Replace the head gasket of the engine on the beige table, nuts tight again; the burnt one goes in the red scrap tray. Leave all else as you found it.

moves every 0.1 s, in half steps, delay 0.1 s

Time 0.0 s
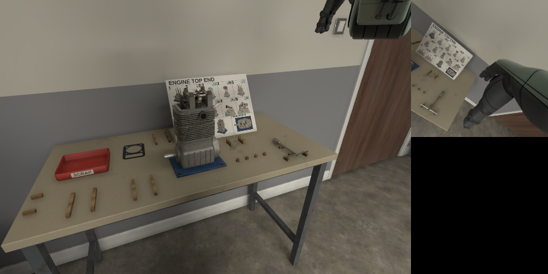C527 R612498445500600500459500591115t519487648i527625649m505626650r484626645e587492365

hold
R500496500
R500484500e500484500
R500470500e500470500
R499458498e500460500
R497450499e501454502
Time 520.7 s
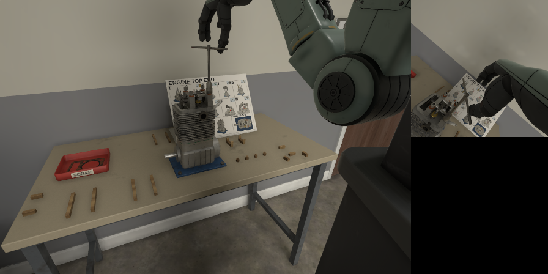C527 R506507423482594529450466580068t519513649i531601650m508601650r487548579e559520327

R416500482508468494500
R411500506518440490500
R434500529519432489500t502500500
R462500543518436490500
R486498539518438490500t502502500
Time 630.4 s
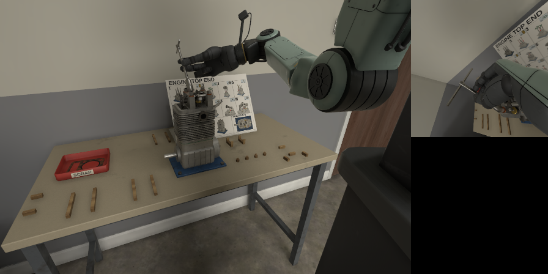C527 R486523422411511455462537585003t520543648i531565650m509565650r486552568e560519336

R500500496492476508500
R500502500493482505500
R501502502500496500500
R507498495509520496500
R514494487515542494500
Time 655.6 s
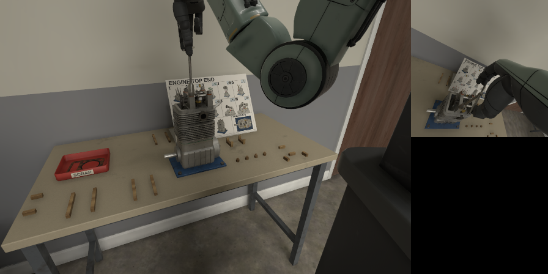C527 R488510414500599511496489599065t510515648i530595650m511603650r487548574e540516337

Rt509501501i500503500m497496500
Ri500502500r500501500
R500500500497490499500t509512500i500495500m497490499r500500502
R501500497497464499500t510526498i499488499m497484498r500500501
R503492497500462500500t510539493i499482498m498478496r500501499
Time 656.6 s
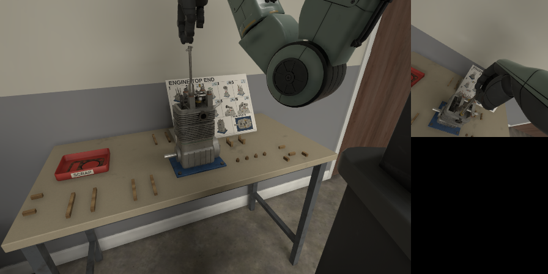C527 R489505414491599508473490596000t521557639i529573647m508575645r487551570e545517340

R532498508491500524500t498477510i502507504m501509506r500497511
R510500502497500508500t498482507m500507504
Rt499495501i500499500m500498501
hold
hold
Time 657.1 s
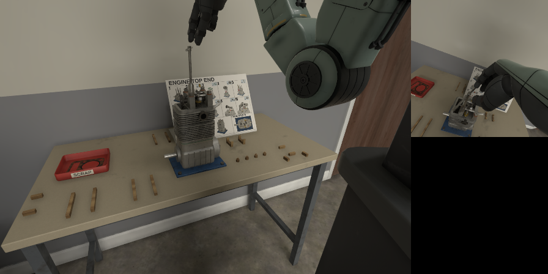C527 R496504416469595500474492596021t519538648i531578650m508579649r487548579e551518339

Ri500499500m500499500
hold
R497498497502500495500
R491496495504502489500
R504498500500500500500
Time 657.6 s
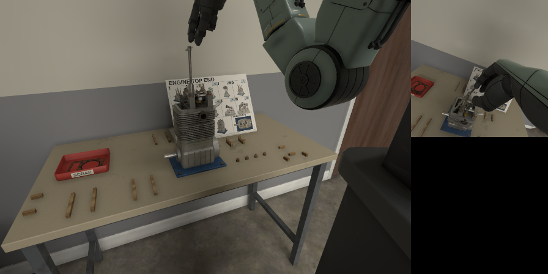C527 R495504416471596501474492596020t519537648i531576650m508576650r487548580e551518339

R527502508493498523500
R544506511487498536500
R547506512485496541500
R541512513484496544500
R533518512483498547500
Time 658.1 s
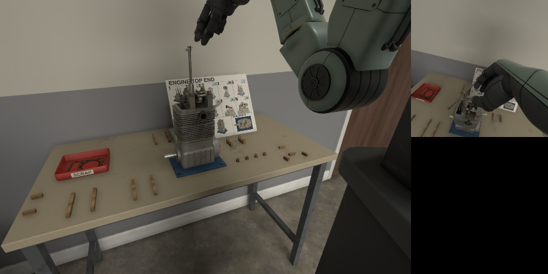C527 R501504418452587493474494596020t519537648i531576650m508576650r487548580e557519335

R526526510484496548500
R518538507482496554500
R512548503479496557500
R507552501479496557500
R503552501479498557500
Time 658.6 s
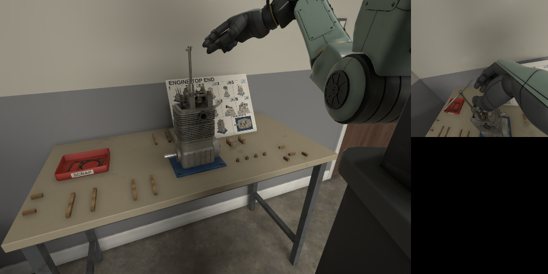C527 R506511419417552477472497596019t519537648i531576650m508576650r487548580e563521325

R496552500480498555500
R490550498483496551500
R480536494488498538500
R467520490493500518500
R459510485
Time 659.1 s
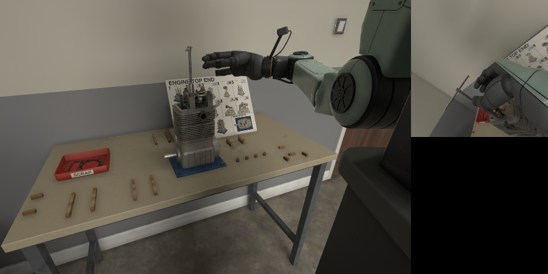C527 R505522419405505470470499595019t519537648i531576650m508576650r487548580e563521322

R453506483500500500500
R459504485
R469502489
R482500495
hold
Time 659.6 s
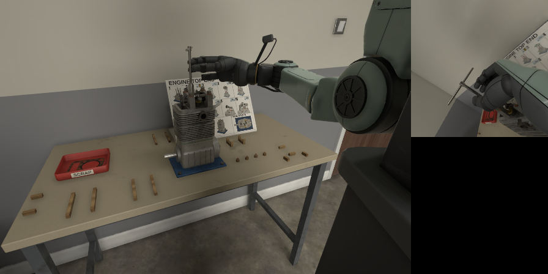C527 R493524415405500469469500595019t519537648i531576650m508576650r487548580e563521318

hold
Rt500499500
R497500499t500502500i500497500m500496500
R495500498t500503500i500496500m500495500
R495500498i500496500m500495500
Rt500503500i500495500m500495500
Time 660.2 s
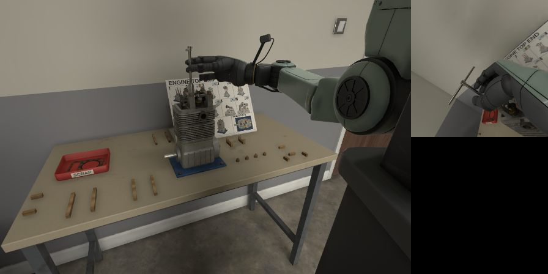C527 R492524415405500470470500595016t519538648i531573650m508573650r487548580e563521318

Rt500503500i500495500m500495500
Rt500503500i500495500m500495500
Rt500503501i500495500m500495500
Rt500499500i500495500m500499499
Rt500501500i500499500m500498499
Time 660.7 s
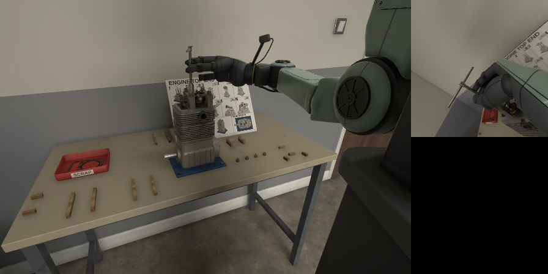C527 R491524414405500470470500595006t519542649i531566650m508567651r487548580e563521318

Rt501506498i499499499m500497498r500500498
Rt501508498r500500496
Rt501508498i499498499m499496499
Ri500497499r500500496
Rr500500497
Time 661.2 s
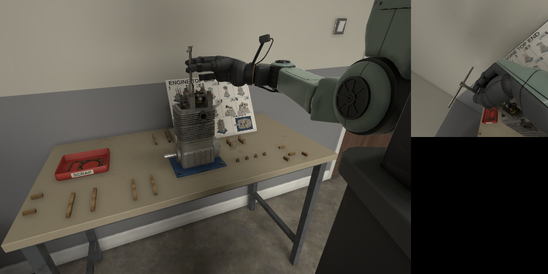C527 R491524414405500470470500595004t519543648i530566650m509566650r487548576e563521318

Rm500495498r500500497
Rr500501497
hold
hold
Rr500501498
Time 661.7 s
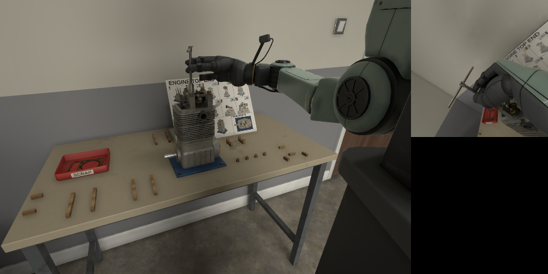C527 R491524414405500470470500595004t519543649i531565650m509566650r487549571e563521318

Re499514498
Re499524498
R500500500
hold
hold
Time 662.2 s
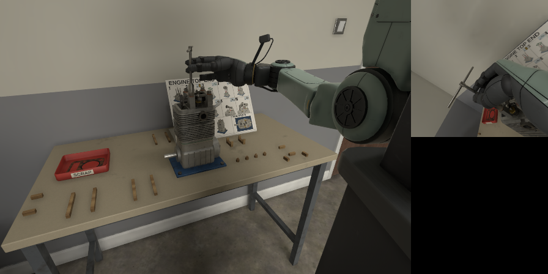C527 R491524414405500470470500595004t520543649i531565650m509566650r487550570e563524318

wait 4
R502500499t500503499i500499500m500498499
R503500501t499500500i500499500m500499500
Rt500499500i500501500m500501500
hold
Rt500499500i500502500m500501500
Rt500499500i500502500m500502500
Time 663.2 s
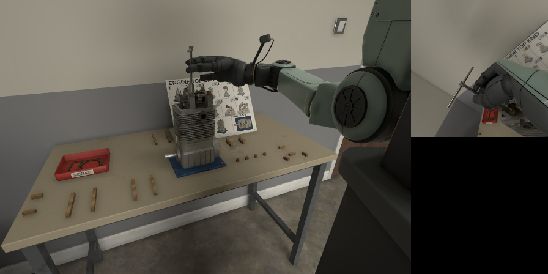C527 R492524415405500470470500595006t519541649i531566650m509567651r487550570e563524318

Rt500495500i500505500m500505500r500500501
Rt500496500i500506500m500507499r500499505
Rt500498500m500505499r500499507
Rt500501500r500499507
Rt500503500i500498500m499497500r500499506
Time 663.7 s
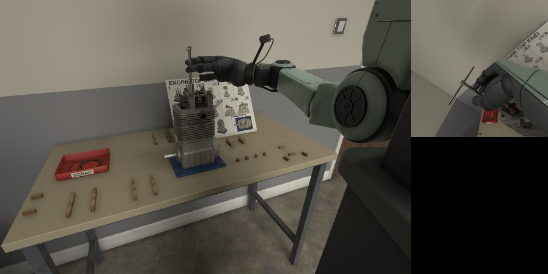C527 R492524415405500470470500595017t519537649i531573650m509574650r487549575e563524318

Rt500506500i500495500m499495500
Rt500506500i500495500m500495500
Rt500505500i500494500m500495500
Rt500505500i499494500m500495500
Rt500501500i499499500m500499500
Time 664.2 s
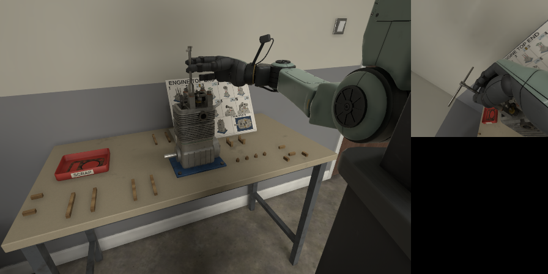C527 R492524415405500470470500595006t519543649i531567651m508568650r487548580e563524318

Rt501506498i499498499m500499499r500500499
Rt501508497i499498498m500498498r500500496
hold
Rt501508498i499495499m500496499r500500496
Rr500500497
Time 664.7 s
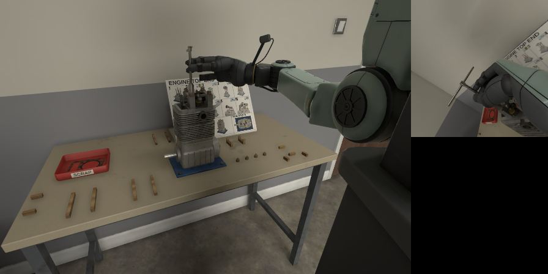C527 R492524415405500470470500595004t519544649i531567650m508568650r487548577e563524318

Rr500500497
Rr500500497
Rr500501497
hold
hold
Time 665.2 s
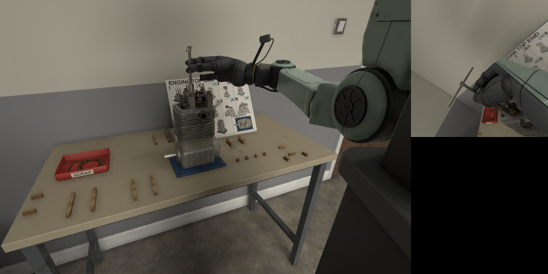C527 R492524415405500470470500595004t519544649i531567651m509568650r487549571e563524318

R500496500t501512496i499494497m499494497r500502498
R500490500t501516494i499492496m499492496
R500484500t502517494i499492497r500501498
R502480499r500501498
R502478499502500499500t502516495
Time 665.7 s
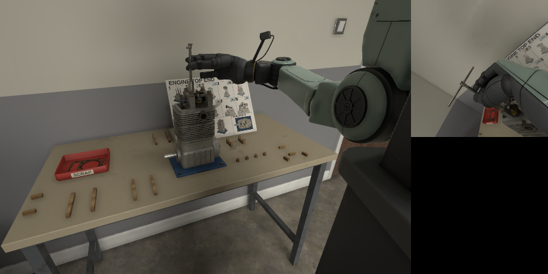C527 R492522415405500470470500595003t519545649i531566650m508567650r487551569e563524318

R504478498507498495500
R511478500521492484500
R520482502536488473500
R531490506544486466500
R540496507544484461500
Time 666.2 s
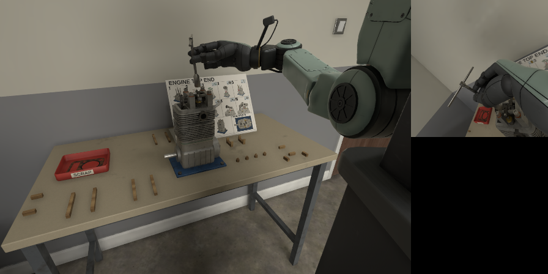C527 R495517414408521466463486592003t519545649i531566650m508567650r487552568e563524321

R552500508545484458500
R560504509544484457500
R570506511543484453500
R580506513540484452500
R589504514535482450500
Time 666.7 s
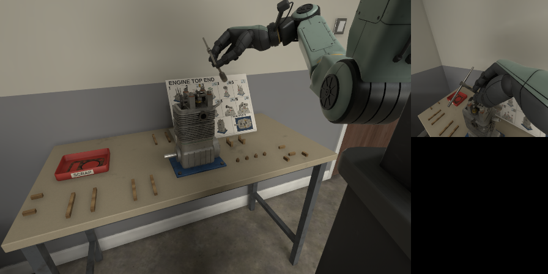C527 R513521417433569474441470575003t519545649i531566650m508567650r487552568e564523331

R593504514530484450500
R589512520525486456500
R580526528519486463500
R564548542515486469500
R551566552513486475500
